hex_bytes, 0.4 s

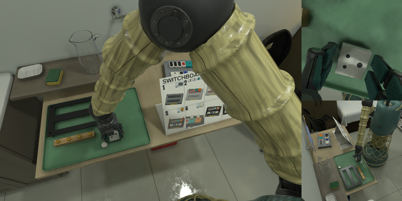R -180 753 321, 0 100 0, 95 0 30, 60. Base. Camera 800, 0 82 57, 100 0 0

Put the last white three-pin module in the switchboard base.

800800800800800800B24800800800
